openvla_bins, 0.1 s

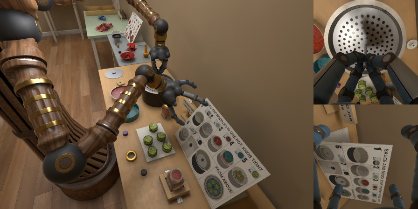R 159 -3 809, 74 43 51, 58 -1 -82, 187, tips 0 -104 179, 103 0 179, 0 103 179, -103 0 179. L 14 -223 1073, -4 73 69, 71 -46 53, 1, tips 0 10 179, 12 -1 179, 0 -10 179, -9 0 179. Base. Camera 804, 3 -73 -69

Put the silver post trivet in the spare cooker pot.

128 128 128 128 128 128 245 128 128 128 128 128 128 128 128 128 128 128 128 127 139 139 128 128 128 0 128 128 128 128 128 128 128 128 128 128 128 128 128 128 128
